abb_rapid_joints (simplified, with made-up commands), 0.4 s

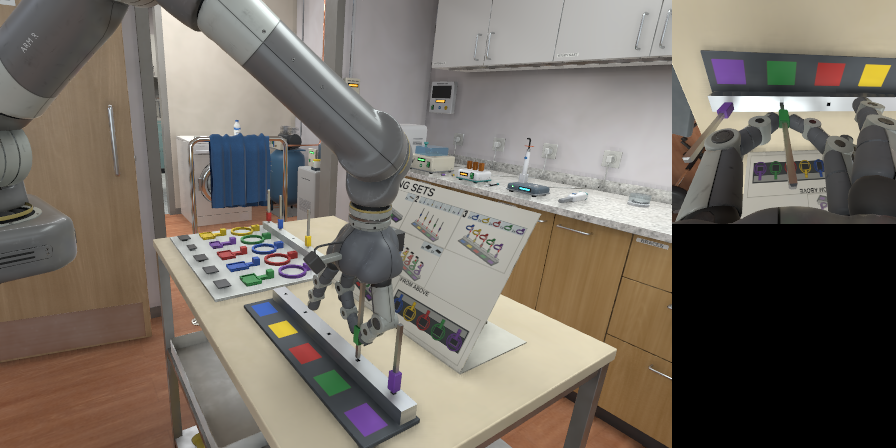R joints 60 42 4 87 -12 60 -149, 418 -500 95, 7 6 -100, 27 96 8, 8, tips 0 -17 175, 30 98 175, 0 14 177, -30 95 176. Torso joints 785. Base. Camera -36 -833 431, 72 63 -29, 67 -74 5
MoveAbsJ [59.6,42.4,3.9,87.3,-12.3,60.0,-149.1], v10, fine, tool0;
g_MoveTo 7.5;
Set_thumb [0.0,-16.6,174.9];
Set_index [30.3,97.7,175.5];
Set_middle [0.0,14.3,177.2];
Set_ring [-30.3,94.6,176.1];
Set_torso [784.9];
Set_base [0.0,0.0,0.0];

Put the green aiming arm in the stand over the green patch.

MoveAbsJ [59.7,43.1,4.0,87.4,-12.0,58.8,-148.9], v30, fine, tool0;
g_MoveTo 0.0;
Set_thumb [0.0,1.3,166.7];
Set_index [30.3,97.5,175.6];
Set_middle [0.0,-14.2,162.7];
Set_ring [-30.3,94.3,176.2];
Set_base [0.1,0.0,0.0];
